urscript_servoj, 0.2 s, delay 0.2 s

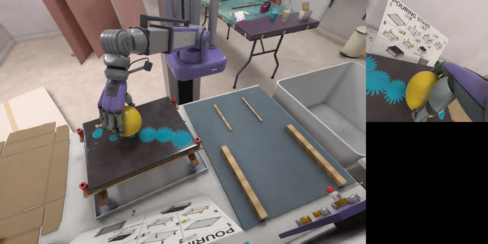R joints 43 111 115 8 -74 -12, 562 -422 221, 0 0 -100, 87 -50 0, 88, tips 15 -5 122, 21 99 120, 4 98 122, -13 97 119, -28 94 102. Torso joints 513. Base. Camera 966 -353 639, -62 19 -76, 32 95 -3
servoj([0.7476, 1.9304, 0.115, 0.1368, -1.2995, -0.2179])
rq_move(13)
set_thumb([0.015, -0.005, 0.122])
set_index([0.021, 0.099, 0.120])
set_middle([0.004, 0.098, 0.122])
set_ring([-0.013, 0.097, 0.119])
set_little([-0.028, 0.094, 0.102])
set_torso([0.513])
set_base([0.000, 0.000, 0.0000])

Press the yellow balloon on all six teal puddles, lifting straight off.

servoj([0.7506, 1.8836, 0.104, 0.1407, -1.2534, -0.2277])
rq_move(53)
set_thumb([0.015, 0.001, 0.123])
set_index([0.021, 0.098, 0.121])
set_middle([0.004, 0.096, 0.123])
set_ring([-0.012, 0.095, 0.119])
set_little([-0.027, 0.094, 0.102])
